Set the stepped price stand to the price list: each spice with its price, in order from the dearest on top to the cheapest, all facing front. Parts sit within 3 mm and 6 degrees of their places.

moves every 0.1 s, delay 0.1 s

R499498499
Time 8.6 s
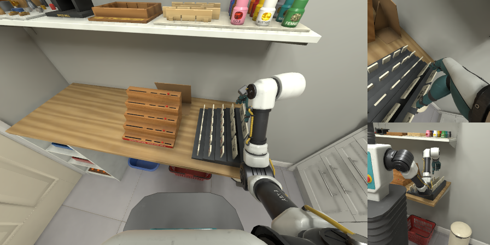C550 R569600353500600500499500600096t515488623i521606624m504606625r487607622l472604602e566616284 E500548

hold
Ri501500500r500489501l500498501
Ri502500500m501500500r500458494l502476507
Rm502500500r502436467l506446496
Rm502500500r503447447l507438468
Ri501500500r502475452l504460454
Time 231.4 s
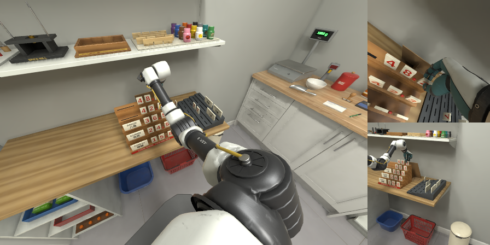C546 R458608420496600506454493589013t515533625i524561626m507561626r490541563l478539558e502595331 E455546

R505477499500501500500t500497500i499502500m500503500r500500502l501500501
R516479500500504500500
R529485502500508500500
R543495502500514500500i500501500
R552503501500519500500
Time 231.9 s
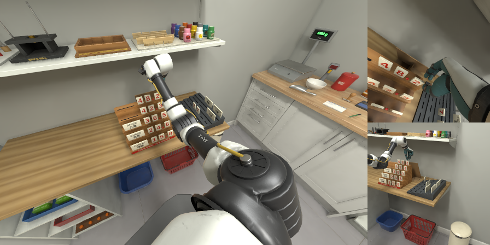C546 R464600421497600506459493591018t515530625i523563626m507563626r490541565l479539559e505593333 E455546

R557510500500522500500
R558515499501524499500
R557517498501526499500
R556519498500527500500
R557519499500529500500
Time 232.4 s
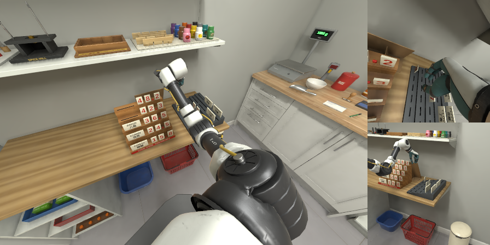C546 R491606422499600507495493600018t515530625i523563626m507564626r490541565l479539559e523601332 E455546

R557520500500530500500
R558519500500531500500
R558519501500531500500
R557518502500530500500
R557519502499529500500
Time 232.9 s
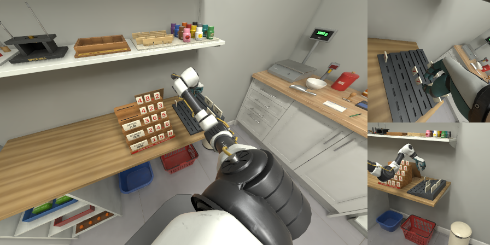C546 R520617423502600507545493589018t515530625i523563626m507564626r490541565l479539559e539603330 E455546

R558518503499528500500
R557517503499527500500
R555517502499525500500
R552517501499522500500
R543516500499517499500
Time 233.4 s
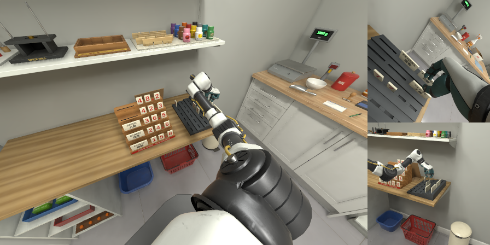C546 R548627425504600504581495558018t515530625i523563626m507564626r490541565l479539559e547599331 E455546

R533514500500512499500
R519511499500507499500
R511508499
R503504498
hold
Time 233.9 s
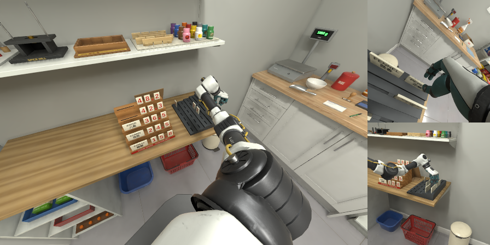C546 R563634425505600502591495542018t515530625i523563626m507564626r490541565l479539559e548597333 E455546

R499498498501500500500
hold
hold
R500499498
R500505499
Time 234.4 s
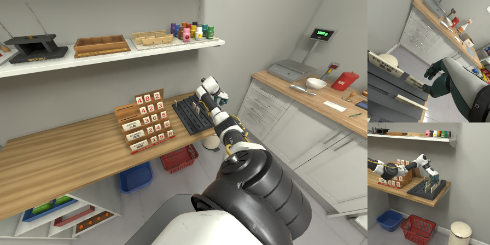C546 R563635425505600503591494542018t515530625i523563626m507564626r490541565l479539559e548597333 E455546

R500512499t500506500i500494500m500494500
R499517499
R499519498i500494500m500494500
R499515498t500505500i500494500m500494500
R500508498500500500500t500505500i500494500m500494500
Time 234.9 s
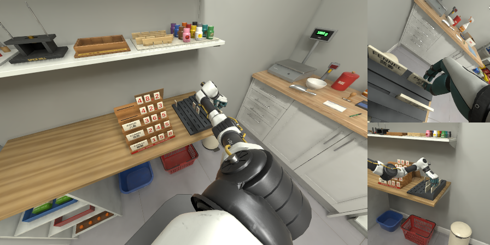C546 R563643426505600502591495542006t515536625i524557626m507557626r490541565l479539559e545599332 E455546

R500503498t500505500i500494500m500494500
Rt501504498i499497498m499498498
Rt501509496i499496497m499497497r500500498l500500498
R500499498t502513495i498495497m499496497r500500497
R500494498i499495498l501500497
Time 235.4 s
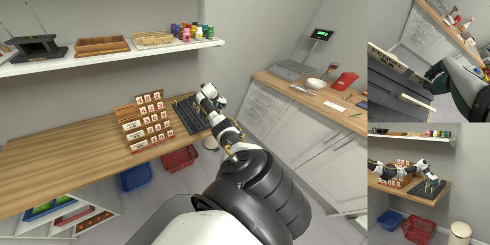C546 R564644426505600502591495542002t515538624i524554625m506555625r490541564l479539558e545599332 E455546

R500488497m500495498r500500497
R498478497r500500497l501500497
R494471495500499500500i499494497
R483465490500495500500r499500497l500500498
R472463484500492500500i498494498l500500498
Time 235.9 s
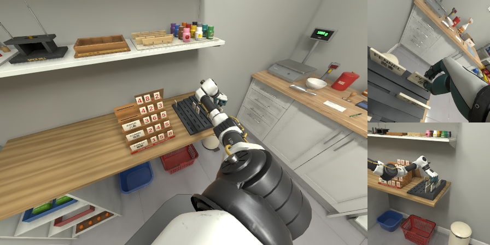C546 R562636425505600502590495543002t515538624i524554625m507555626r491540560l479539555e547598332 E455546

R461466479500489500500m499494497r500501497l500500498
R455470477500488500500
R450476477500487500500r500501498l500501498
R448480477500486500500
R446484478500485500500
